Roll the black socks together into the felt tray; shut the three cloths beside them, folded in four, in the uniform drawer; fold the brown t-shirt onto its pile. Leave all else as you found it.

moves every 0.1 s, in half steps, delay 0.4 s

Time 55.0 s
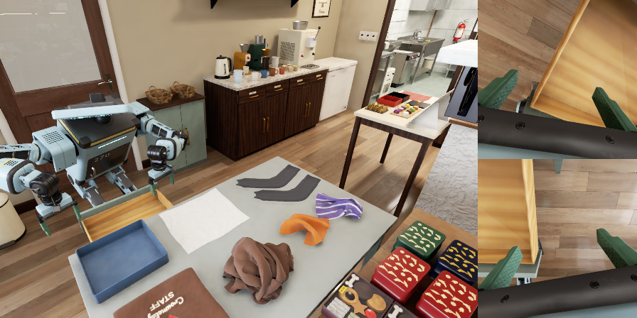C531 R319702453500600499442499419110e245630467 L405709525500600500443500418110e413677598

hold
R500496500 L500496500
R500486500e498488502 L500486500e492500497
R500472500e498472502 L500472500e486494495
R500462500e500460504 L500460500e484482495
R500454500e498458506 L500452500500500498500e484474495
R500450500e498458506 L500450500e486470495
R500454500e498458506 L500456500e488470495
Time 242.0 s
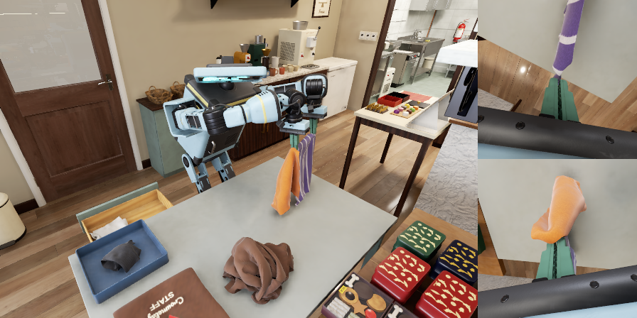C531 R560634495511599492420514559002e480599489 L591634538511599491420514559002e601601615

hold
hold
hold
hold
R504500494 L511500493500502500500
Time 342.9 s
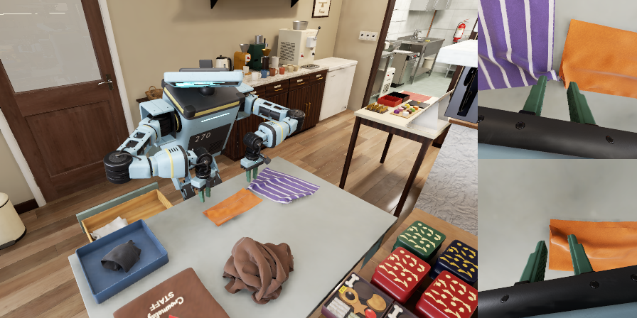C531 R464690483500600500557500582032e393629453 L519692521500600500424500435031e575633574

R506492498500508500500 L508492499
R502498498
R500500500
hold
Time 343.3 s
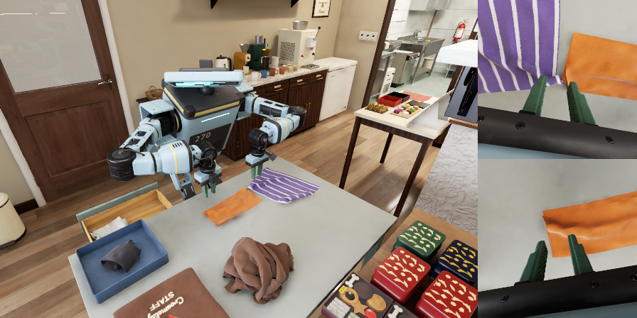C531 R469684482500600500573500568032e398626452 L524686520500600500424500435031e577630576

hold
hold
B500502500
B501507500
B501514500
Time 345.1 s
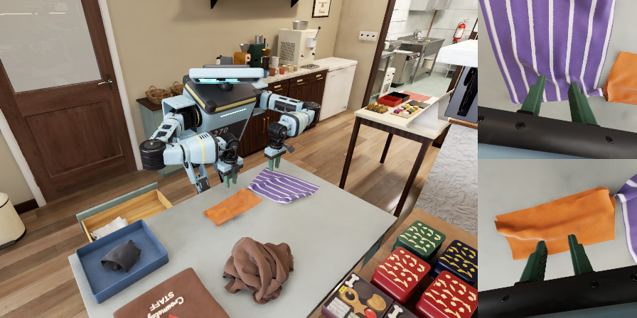C531 R493682498500600500576500565032e421625468 L548685536500600500424500435034e600630593

hold
hold
hold
hold
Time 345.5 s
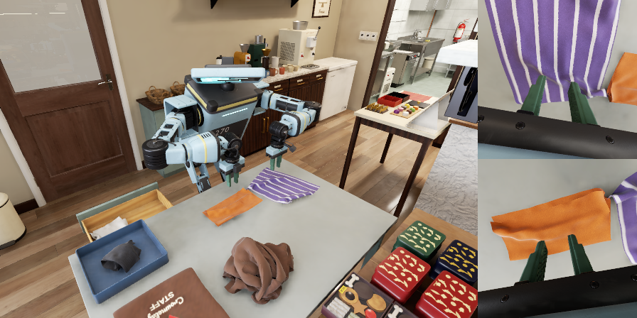C531 R494683499501600500576499565032e422625470 L549685537500600500424500435034e601630594

R508500501500506500500 L508500499500506500500
R520502500500514500500 L518502497500514500500
R528502500500518500500 L526502496500518500500
R530502500500520500500 L528502496500520500500
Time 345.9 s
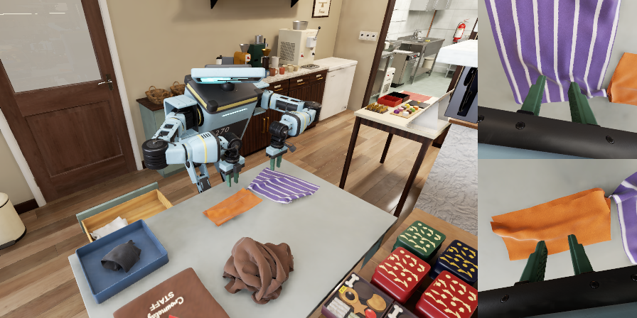C531 R494683499501600500576499565032e422625470 L549685537500600500424500435034e601630594

R534504499500524500500 L532500496500524500500
R538504499500528500500 L536500495500526500500
R542504499500530500500 L540502495500530500500
R544504499500530500500 L543502493500532500500
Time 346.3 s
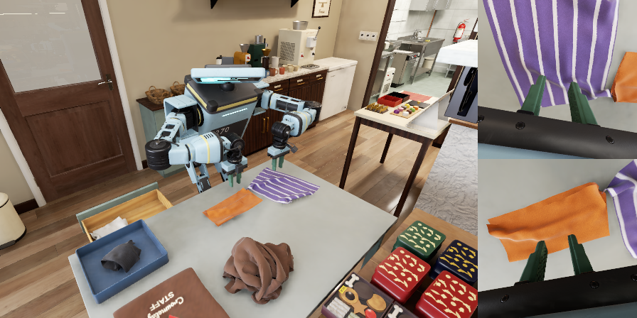C531 R499683499501600500582499557032e428626469 L554685537500600500417500444034e602629597

R548504500500532500500 L545502493500532500500
R550504500500534500500 L547502493500534500500
R550504500500536500500 L547502493500536500500
R550504500500536500500e550498508 L549502494500536500500
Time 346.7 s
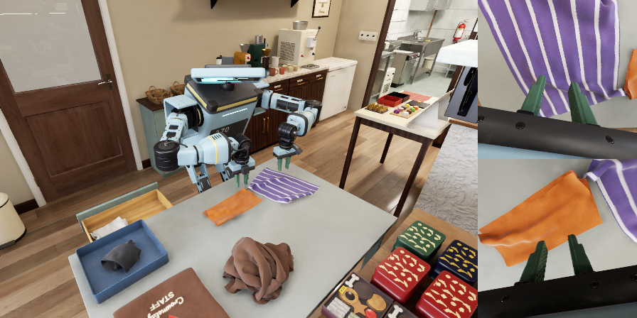C531 R506684499501600500591499541032e434627469 L561685536500600500409500460034e604629599

R552504500500536500500 L551502494500536500500
R552504500500536500500 L549502492498536500500e505492510
R552504500500536500500 L549502492498536500500e503492508
R550504500500536500500 L549502494500536500500e503496508
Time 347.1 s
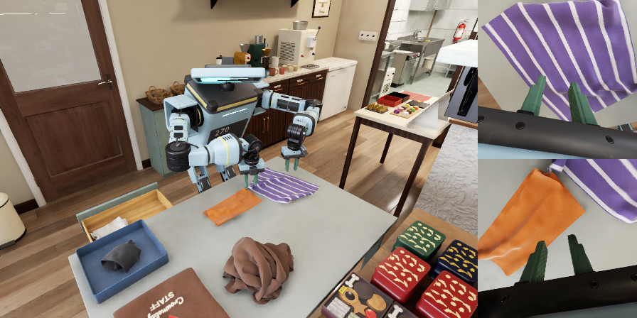C531 R517684498500600500599500516032e445628470 L571686534500600500401500485034e605629603

R550504500500534500500 L547502493500534500500
R548506500500534500500 L545504493500534500500
R546504497498532500500 L543502493500532498500
R544504499500530500500 L540502495500530498500
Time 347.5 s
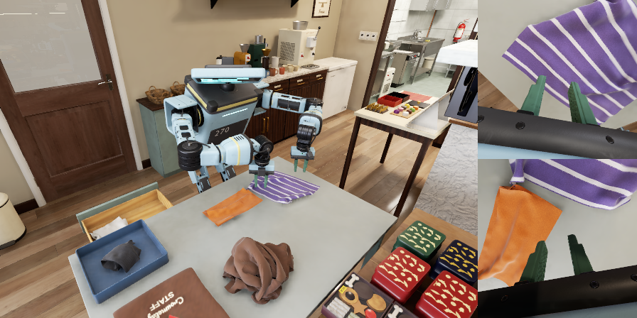C531 R530685498500600500599500484032e458628473 L583686532500600500401500516034e607628606

R540504501500528500500 L538502495500528500500
R536504499500526500500 L536502495500526500500
R534502499500522500500 L530502496500524500500
R530502500500520500500 L526500496500520500500
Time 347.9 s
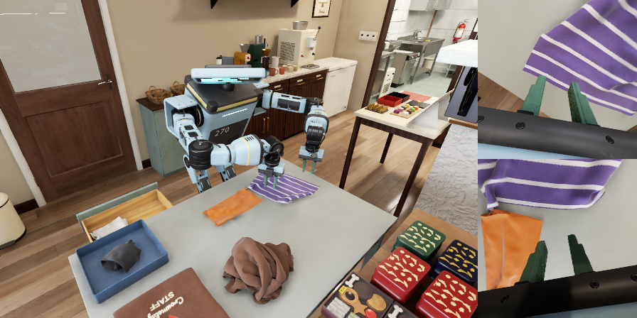C531 R539686498500600500593500462032e465629476 L592687531500600500407500537034e607628606

R524502500498516500500 L522500496498516500500
R518502499498512500500 L516500497498512500500
R510500499500508498500 L510502499500508500500
hold
